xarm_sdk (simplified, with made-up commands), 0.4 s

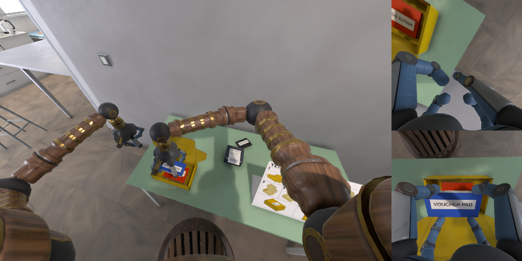R 459 115 185, 0 -1 -100, 92 40 0, 106, tips 0 -66 178, 62 -1 178, -3 59 179, -60 0 179. L 618 356 177, 1 -8 -100, -79 61 -6, 14, tips 0 -1 178, 34 0 132, 0 -34 132, -34 0 132. Base. Camera 115 -2 863, 66 -4 -75, -6 -100 0
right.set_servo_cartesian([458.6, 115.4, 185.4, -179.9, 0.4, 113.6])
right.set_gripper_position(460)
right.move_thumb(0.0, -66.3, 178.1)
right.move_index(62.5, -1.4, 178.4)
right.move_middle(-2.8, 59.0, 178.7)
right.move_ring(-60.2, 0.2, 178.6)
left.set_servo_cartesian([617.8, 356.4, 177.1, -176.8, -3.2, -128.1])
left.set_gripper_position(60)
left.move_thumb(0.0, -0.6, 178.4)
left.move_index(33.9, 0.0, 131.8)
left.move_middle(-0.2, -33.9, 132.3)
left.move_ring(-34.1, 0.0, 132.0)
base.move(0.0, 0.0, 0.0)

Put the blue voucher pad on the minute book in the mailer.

right.set_servo_cartesian([452.0, 122.2, 132.4, -180.1, 0.2, 113.7])
right.set_gripper_position(395)
right.move_thumb(0.0, -60.0, 177.3)
right.move_index(48.3, 7.5, 175.7)
right.move_middle(7.2, 46.8, 176.2)
right.move_ring(-51.1, -6.8, 177.1)
left.set_servo_cartesian([617.6, 356.7, 177.2, -176.8, -3.2, -128.1])
left.set_gripper_position(59)
left.move_thumb(0.0, -0.3, 178.5)
left.move_index(34.0, -0.1, 131.8)
left.move_middle(-0.2, -33.9, 132.2)
left.move_ring(-34.2, -0.1, 131.9)
